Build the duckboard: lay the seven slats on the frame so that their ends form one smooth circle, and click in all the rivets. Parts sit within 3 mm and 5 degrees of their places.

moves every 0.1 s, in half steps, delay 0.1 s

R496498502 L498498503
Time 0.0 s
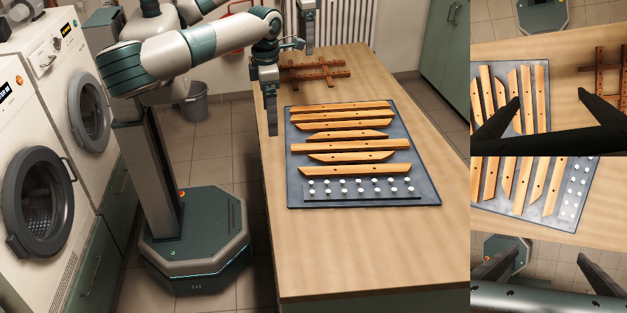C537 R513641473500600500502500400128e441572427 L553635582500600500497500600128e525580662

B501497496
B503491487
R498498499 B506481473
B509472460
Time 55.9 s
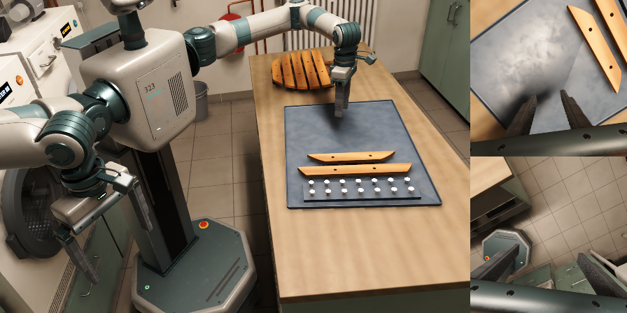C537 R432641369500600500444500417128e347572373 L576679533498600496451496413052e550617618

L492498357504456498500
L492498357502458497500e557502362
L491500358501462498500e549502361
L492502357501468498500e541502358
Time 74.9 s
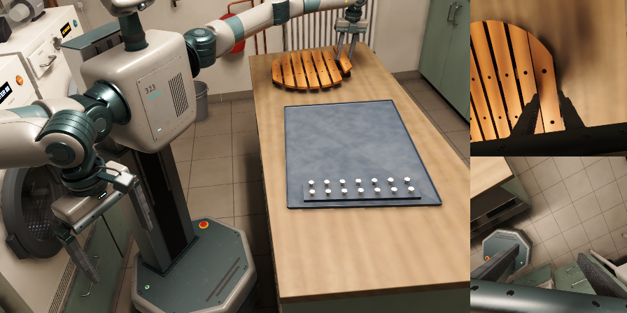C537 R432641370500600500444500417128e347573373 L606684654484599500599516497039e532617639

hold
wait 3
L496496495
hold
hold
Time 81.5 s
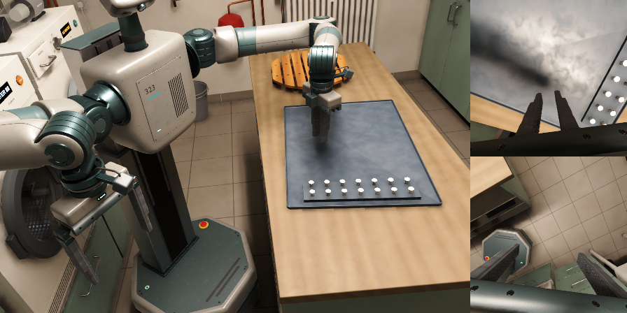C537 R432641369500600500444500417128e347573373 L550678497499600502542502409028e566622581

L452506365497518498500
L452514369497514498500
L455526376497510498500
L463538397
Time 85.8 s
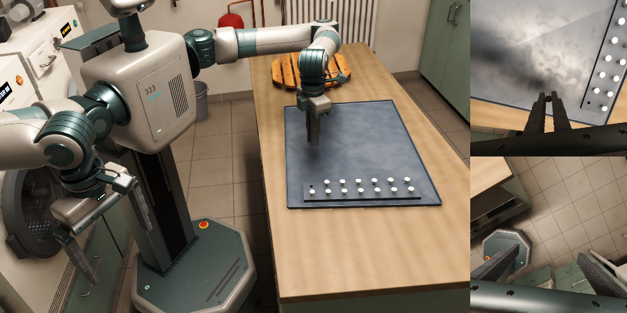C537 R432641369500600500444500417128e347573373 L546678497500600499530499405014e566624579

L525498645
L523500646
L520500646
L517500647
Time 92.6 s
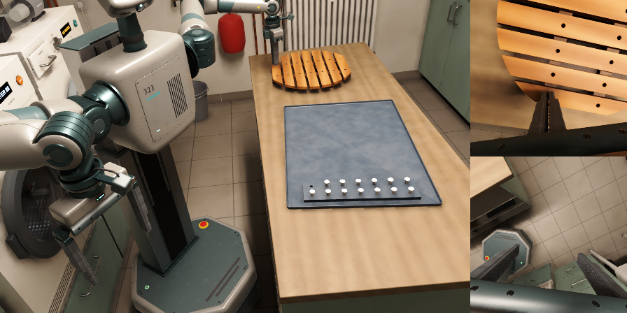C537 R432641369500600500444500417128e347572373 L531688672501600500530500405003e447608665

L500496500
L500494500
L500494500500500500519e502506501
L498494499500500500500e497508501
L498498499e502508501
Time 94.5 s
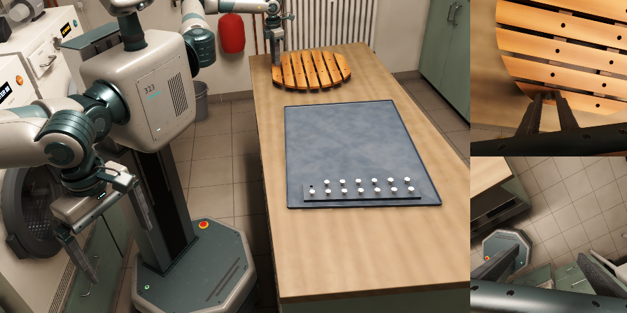C537 R432641370500600500444500417128e347572373 L531688671500600500530500405028e448608665

L500496500
L499476497
L502454489
L510444454
L518448417e512480500
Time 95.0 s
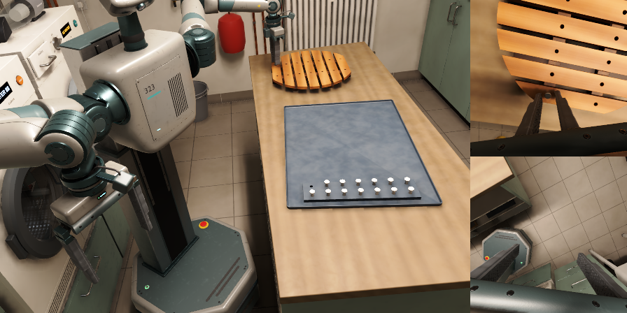C537 R432641370500600500444500417128e347572373 L531685671500600500530500405028e447607665

L527464385e527488502
L532478369e537494504
L533490363e556496504
L532496360e566496503
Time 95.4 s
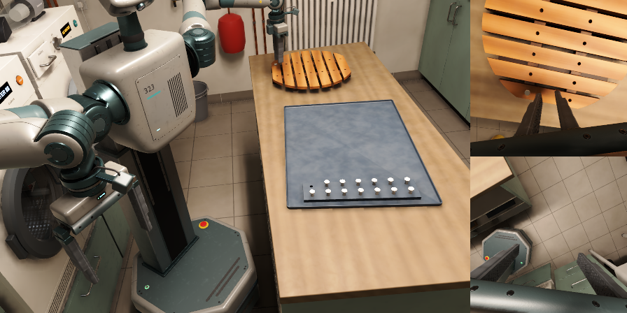C537 R432641370500600500444500417128e347572373 L535678655500600500530500405028e451604665

L532498360e576500502
L531500362e587504500
L531498362e595508498
L531498362e602510495
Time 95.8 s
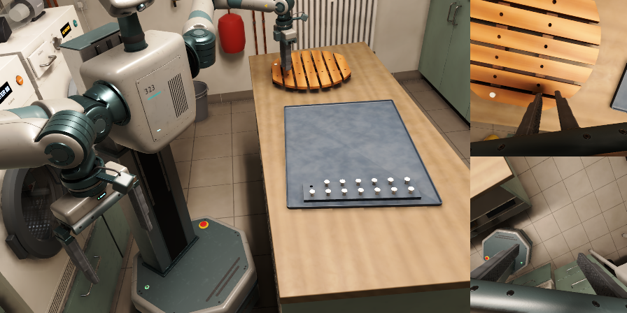C537 R432641370500600500444500417128e347572373 L540678632500600501530501405028e463603666

L530498361e613514488
L528498360
L526498359
L525498360
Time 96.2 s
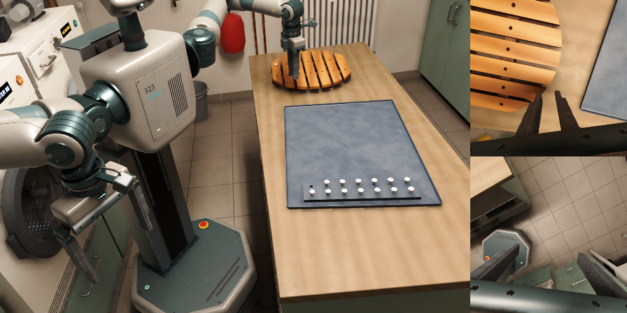C537 R432641369500600500444500417128e347572373 L546678609500600501530501405028e481605664

L521500360
L519498359
L516498360
L515498359
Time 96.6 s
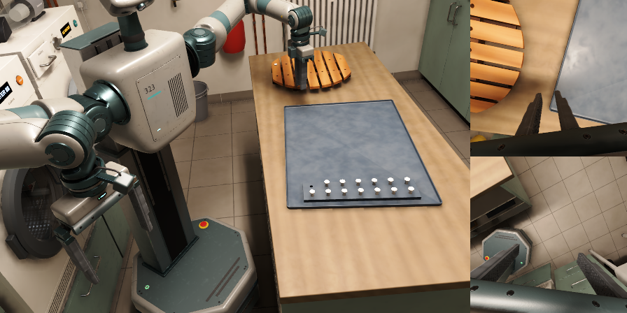C537 R432641369500600500444500417128e347572373 L550678586500600501530500405028e504609657

L515498359
L512498359
L510498358
L506498358e624532384
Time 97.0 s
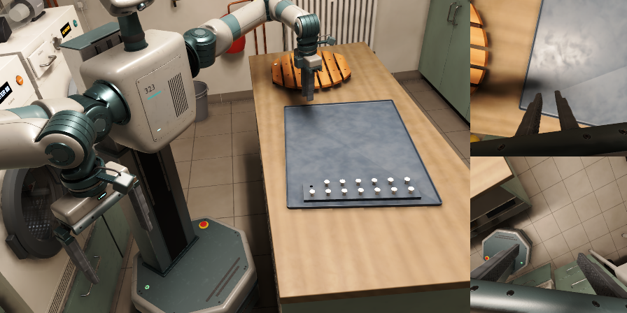C537 R432641369500600500444500417128e347572373 L552678565500600500530500405028e528615643

L503498358
L500498359
L499498358
L497498357
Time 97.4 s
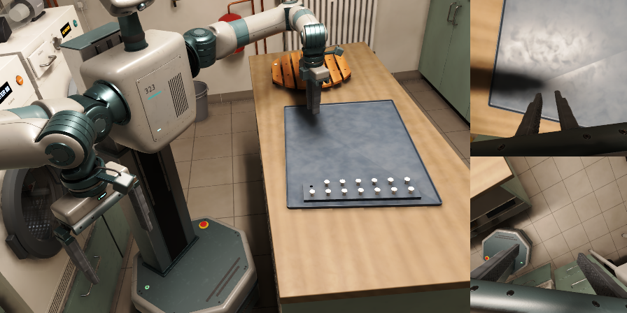C537 R432641369500600500444500417128e347572373 L553678542500600500530500405028e547620623

L494498358e575516351
L494498358e565510350
L493498359
L493498359
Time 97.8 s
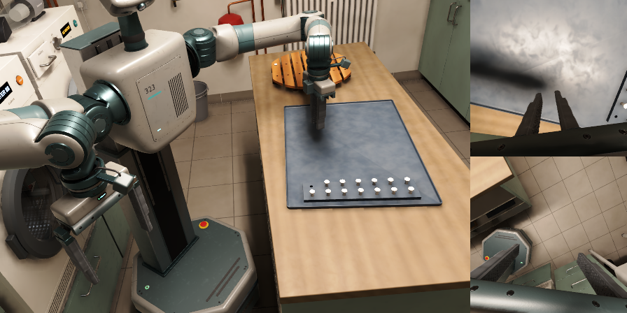C537 R432641369500600500444500417128e347572373 L553678515500600500530501405028e560623598

L490498360
L490500360
L490504360
L492510361
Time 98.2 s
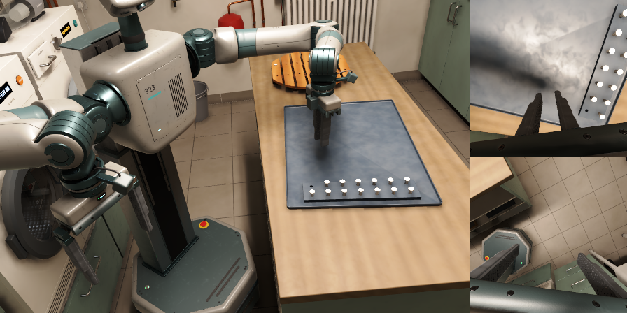C537 R432641369500600500444500417128e347572373 L551678491500600501530501405028e567624573

L493522366
L494534381
L497544414e492518418
L498546447
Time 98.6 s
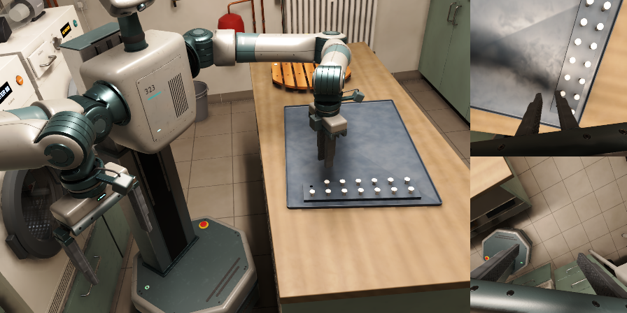C537 R432641369500600500444500417128e347573373 L550681468500600501530501405028e567627550

L499534478
hold
hold
hold
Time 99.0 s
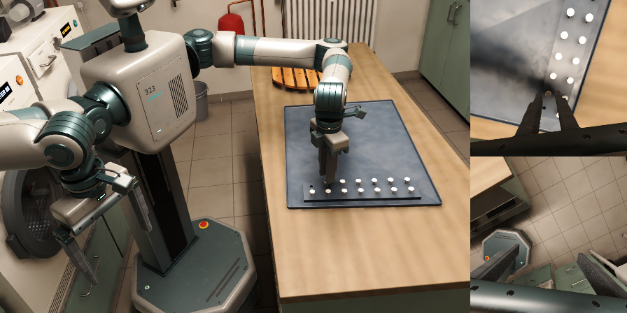C537 R432641369500600500444500417128e347573373 L550687461500600500530501405028e566629544

hold
hold
hold
L500498504
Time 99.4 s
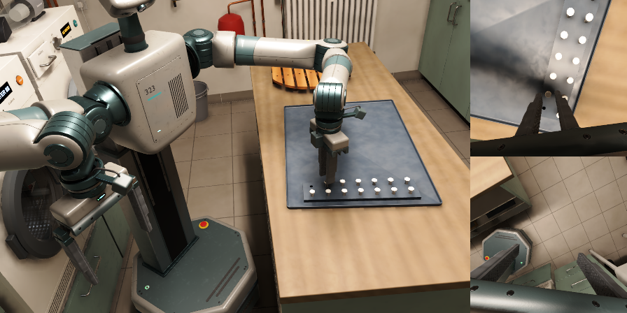C537 R432641369500600500444500417128e347573373 L550687461500600500530500405028e566629544

hold
L500498504
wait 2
L501518503
L501536503
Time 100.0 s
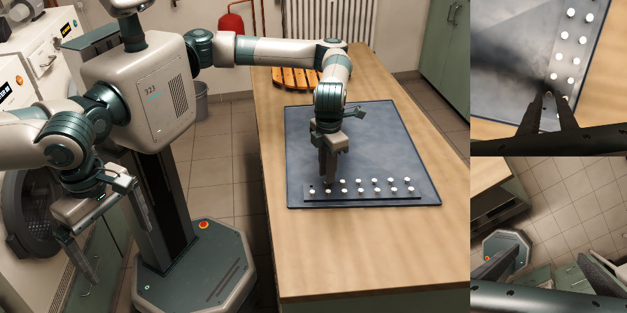C537 R432641369500600500444500417128e347573373 L550687462500600500530500405028e566629545

L500540504
L499528502
hold
hold
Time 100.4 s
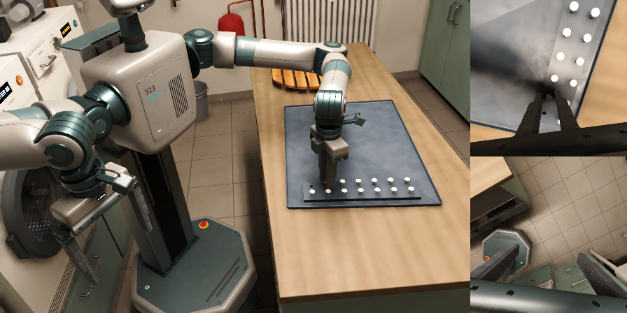C537 R432641369500600500444500417128e347573373 L550693462500600500530500405028e566632545

hold
L498500503500500500472
hold
hold
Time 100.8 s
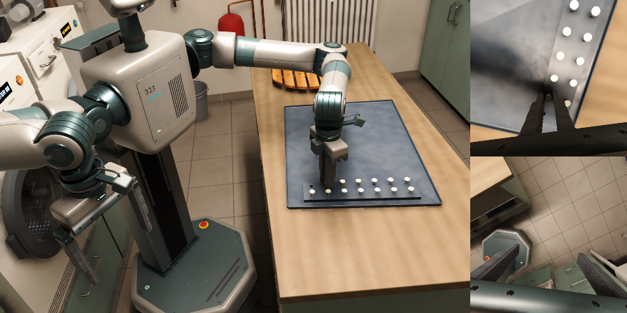C537 R432641369500600500444500417128e347573373 L550693462500600500530500405014e566633545

L501498503
L501496503
L501480503
L500460507
L501434524
L502422550
